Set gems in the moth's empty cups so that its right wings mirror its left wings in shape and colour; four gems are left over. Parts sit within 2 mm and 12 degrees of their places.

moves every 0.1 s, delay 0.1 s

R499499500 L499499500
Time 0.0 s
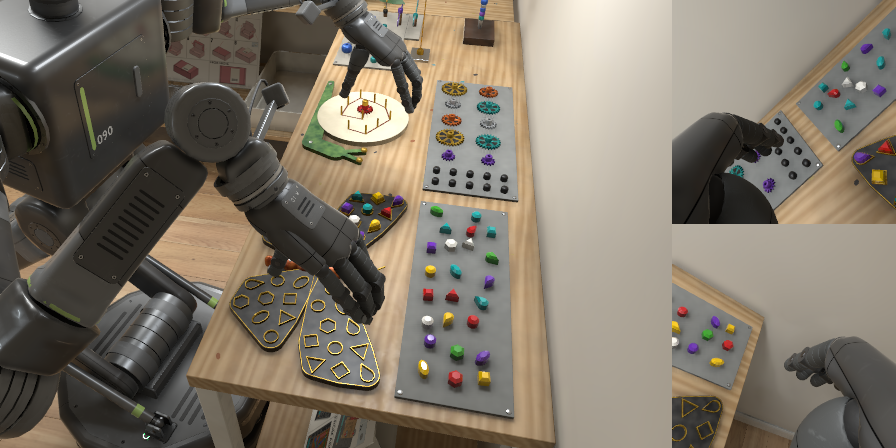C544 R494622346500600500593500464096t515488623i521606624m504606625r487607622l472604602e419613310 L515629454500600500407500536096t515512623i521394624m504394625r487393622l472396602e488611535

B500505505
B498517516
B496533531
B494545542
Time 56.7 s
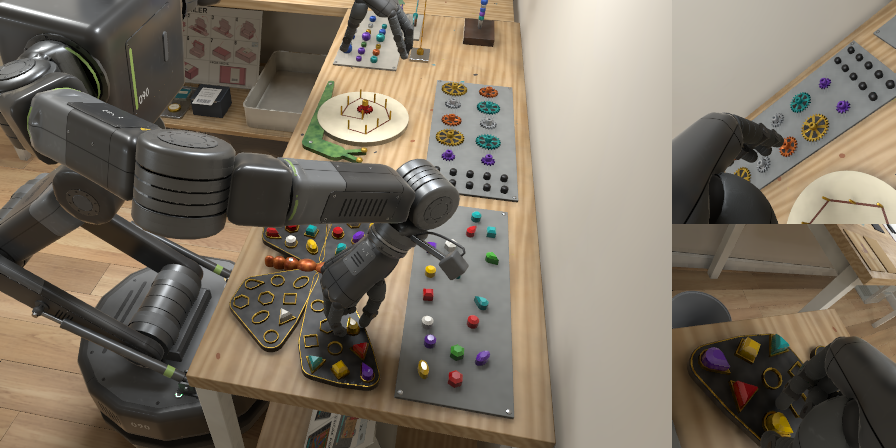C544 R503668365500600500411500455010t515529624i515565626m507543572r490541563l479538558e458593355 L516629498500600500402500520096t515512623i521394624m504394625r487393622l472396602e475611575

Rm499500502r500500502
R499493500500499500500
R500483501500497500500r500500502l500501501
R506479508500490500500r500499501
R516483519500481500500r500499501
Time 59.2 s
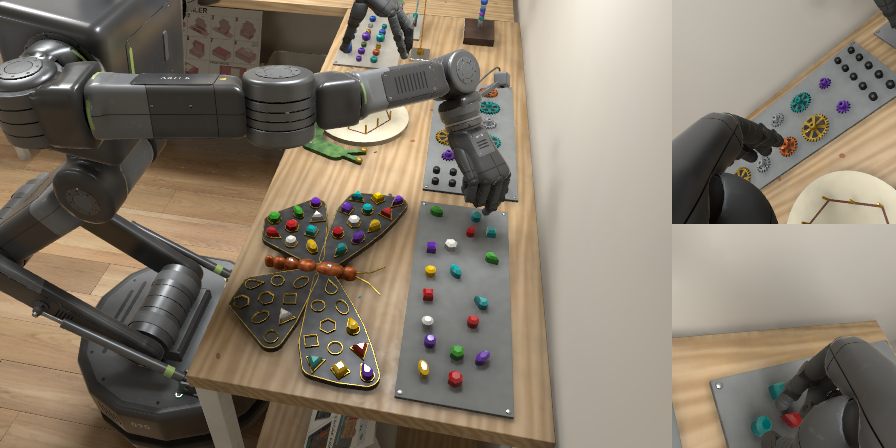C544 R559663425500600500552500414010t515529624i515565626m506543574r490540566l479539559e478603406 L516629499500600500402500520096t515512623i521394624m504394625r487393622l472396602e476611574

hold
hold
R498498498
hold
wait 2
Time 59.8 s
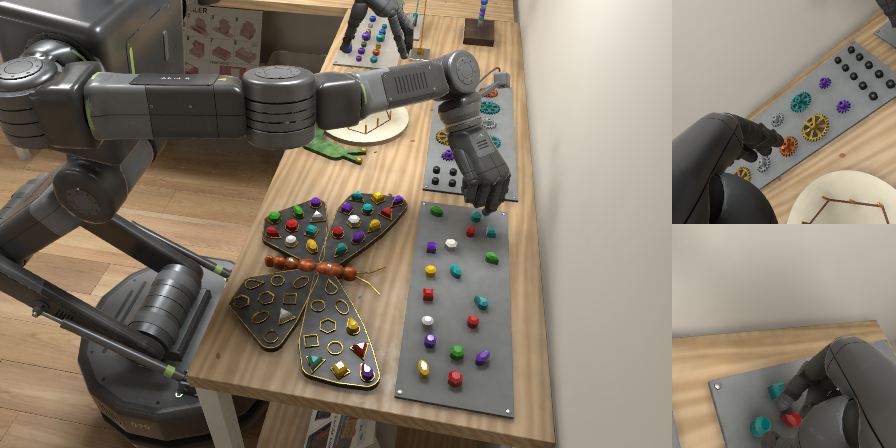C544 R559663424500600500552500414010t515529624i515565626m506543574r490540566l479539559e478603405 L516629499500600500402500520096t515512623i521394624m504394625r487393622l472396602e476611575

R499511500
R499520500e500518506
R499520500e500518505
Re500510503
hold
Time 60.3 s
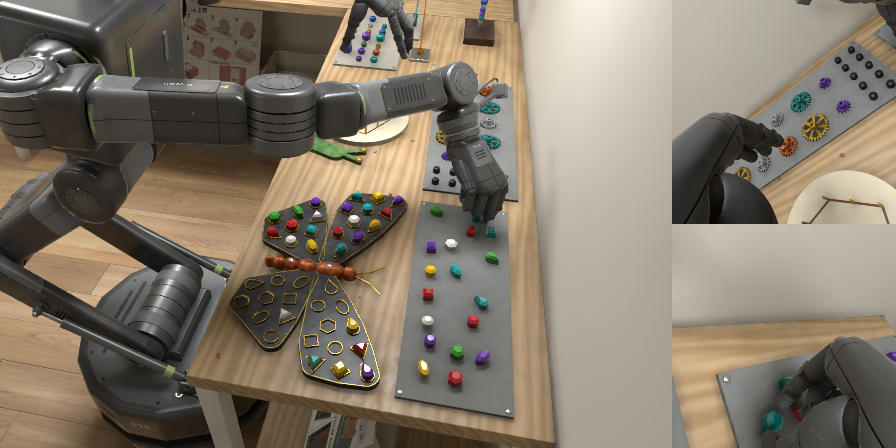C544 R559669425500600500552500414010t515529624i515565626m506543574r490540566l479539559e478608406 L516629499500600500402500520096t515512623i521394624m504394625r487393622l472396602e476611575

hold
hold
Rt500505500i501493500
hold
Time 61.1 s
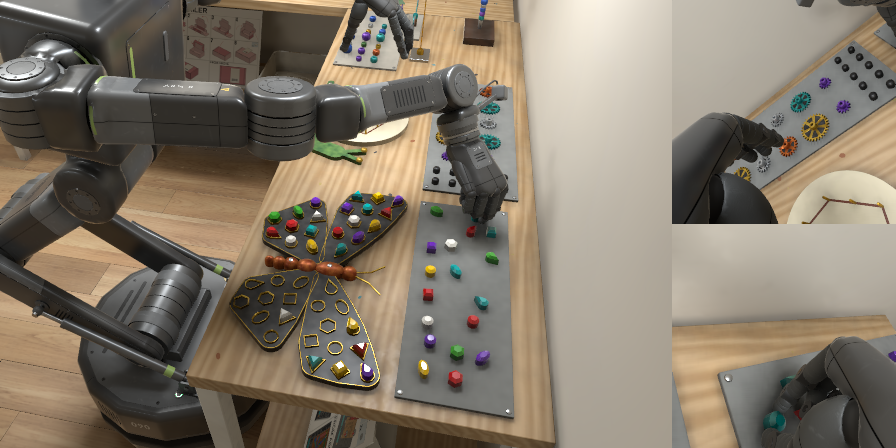C544 R559669425500600500552500414005t515531625i516560626m506543574r490540566l479539559e478608406 L516629499500600500402500520096t515512623i521394624m504394625r487393622l472396602e476611575

R498493499t501508498
R498483499500498500500i501494499m500500497r500500497e500496494
R492478491500497500500t501507499m500500497r500500497l501501498e498496475
R481483479500496500500e494496452
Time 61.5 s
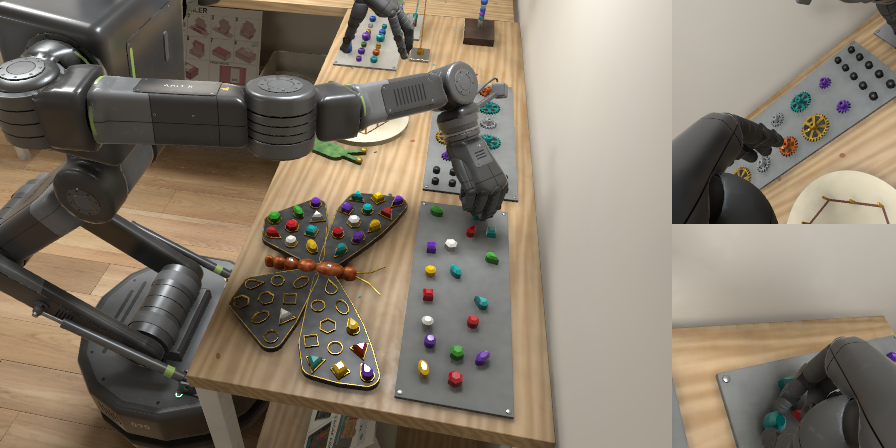C544 R558664424500600500554500416004t515532624i516560626m506544570r490540562l479539556e478607403 L516629499500600500402500520096t515512623i521394624m504394625r487393622l472396602e476611575

R469489465500495500500m500500497r500501498l501501498e489495433
R460493457501495500500
R456495453501495500500
R455496452500495500500m500500498r499501499l500500499
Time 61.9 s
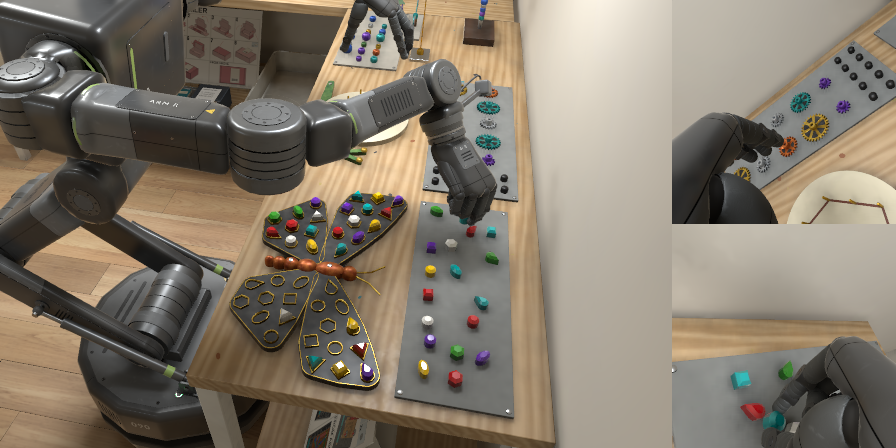C544 R545661409501600500559500419005t515532625i516559626m506544567r491541560l479540554e472605376 L516629498500600500402500520096t515512623i521394624m504394625r487393622l472396602e476611574

R455497452500494501500
R455498452500494501500
R455499452500494501500
R455499452500494501500
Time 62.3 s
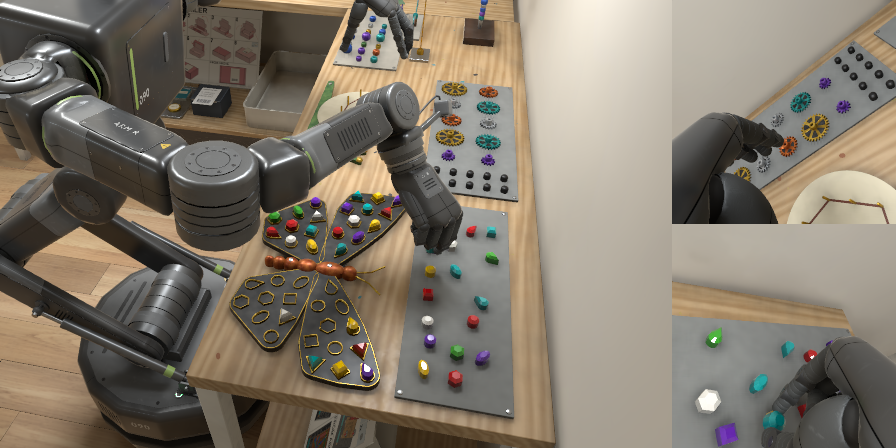C544 R529660391501600500565499424005t515532625i516559626m506544566r490541559l479540554e457603353 L516629499500600500402500520096t515512623i521394624m504394625r487393622l472396602e475611575

R456499453500494501500
R456499452500494501500e445505457
R456500452500495500500
R455501452500495500500
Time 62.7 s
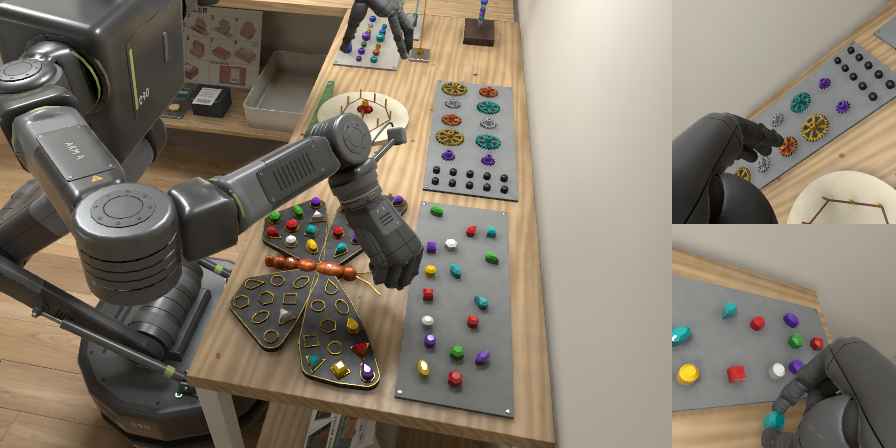C544 R512660373500600500571499429005t515532625i516559626m506544566r490541559l479540554e437604336 L515629498500600500402500520096t515512623i521394624m504394625r487393622l472396602e475611575

R458502456500495500500
R463503461500495501500
R474507472500495501500
R485513485500495501500
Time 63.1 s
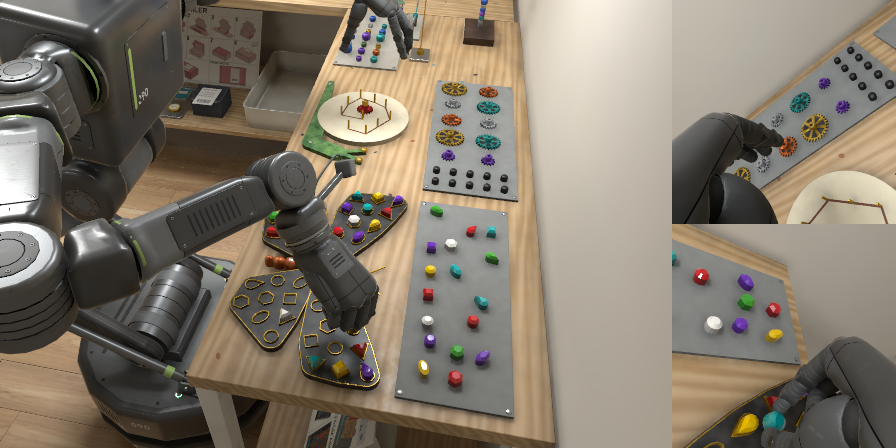C544 R499661359500600500575500433005t515532625i516559626m506544566r490541559l479540554e416604328 L515629498500600500402500520096t515512623i521394624m504394625r487393622l472396602e475611575

R495514495500496500500
R499509500
R500502500500499500500
hold
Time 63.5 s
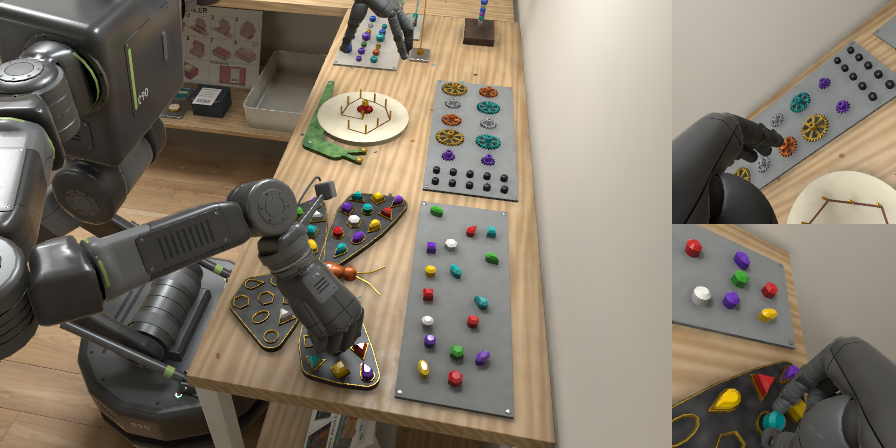C544 R497666357500600500578500437005t515532625i516559626m506544566r490541559l479540554e413606327 L516629498500600500402500520096t515512623i521394624m504394625r487393622l472396602e476611575

hold
R499499500500503499500
R500500500500506499500
R500503501500505500500
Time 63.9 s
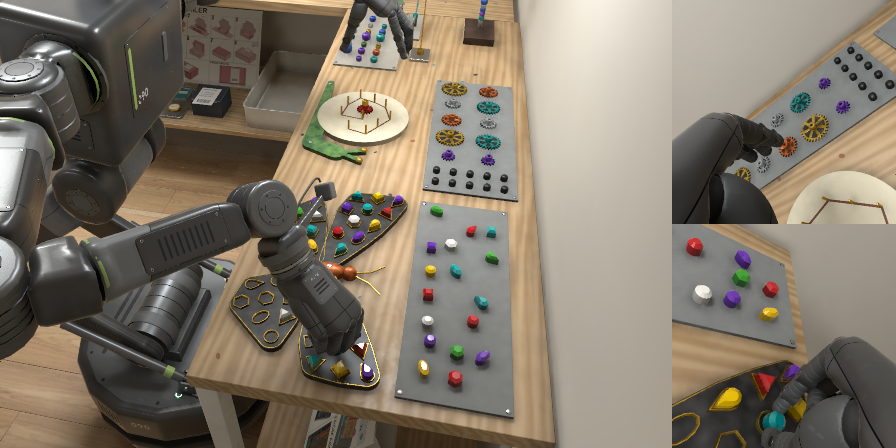C544 R497666357500600500576500435005t515532625i516559626m506544566r490541559l479540554e414606327 L515629498500600500402500520096t515512623i521394624m504394625r487393622l472396602e476611575

R500504501
R499503501
hold
hold
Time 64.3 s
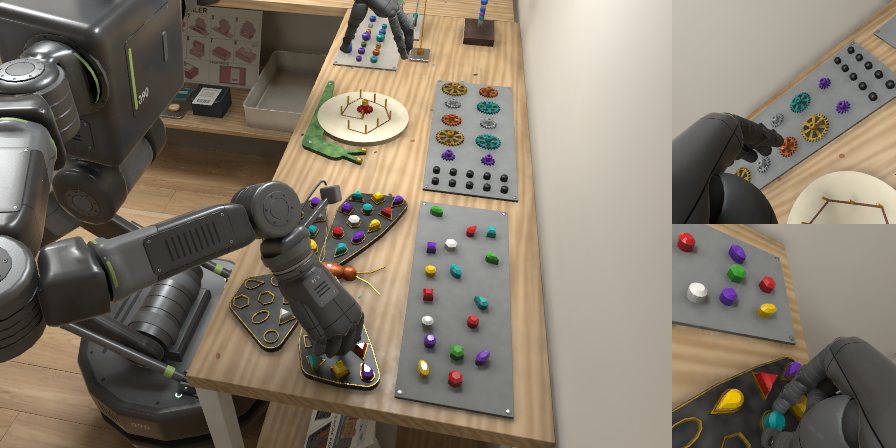C544 R497668357500600500574500433005t515532625i516559626m506544566r490541559l479540554e415606327 L516629498500600500402500520096t515512623i521394624m504394625r487393622l472396602e476611575

hold
hold
R500499501
hold
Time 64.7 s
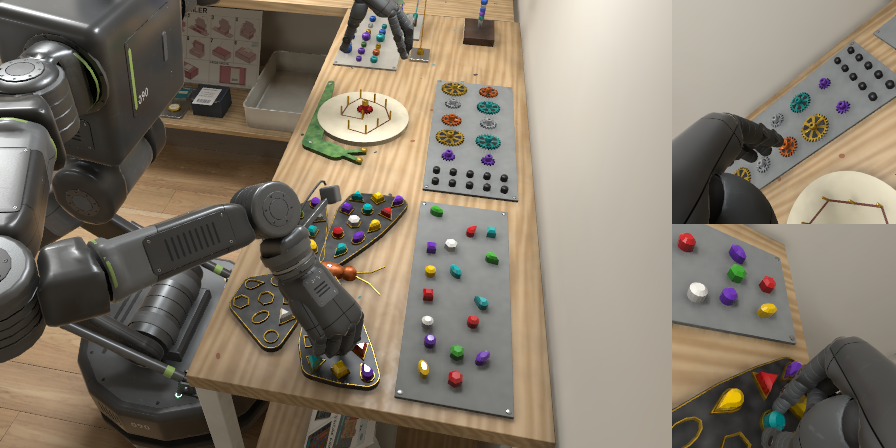C544 R497668357500600500574500433005t515532625i516560626m506544566r490541559l479540554e415606327 L515629498500600500402500520096t515512623i521394624m504394625r487393622l472396602e475611575

hold
hold
Rt501503499i500497499
R499499501t500501500i500499500
Rt500499500i500501500
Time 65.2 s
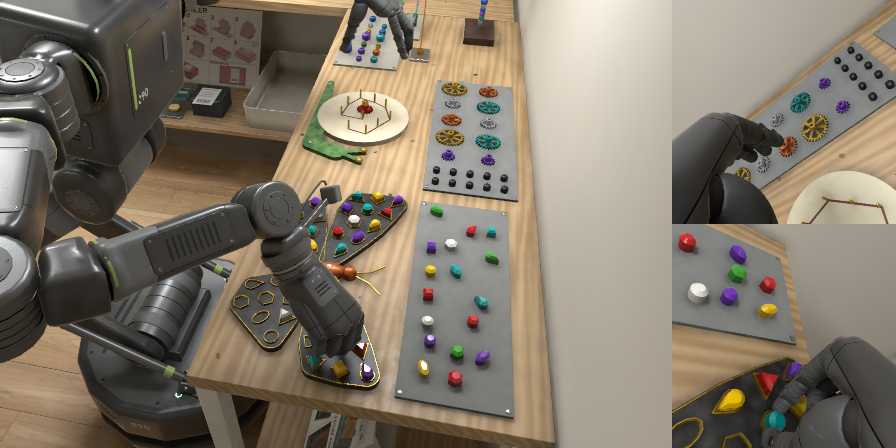C544 R497668357500600500574500433005t515532625i516560626m506544566r490541559l479540554e415606327 L515629498500600500402500520096t515512623i521394624m504394625r487393622l472396602e475611575

Rt500498500i500502500
Rt500497500i500502500
Rt500497500i500503500
Ri499505500m500500502r500500502l500500502
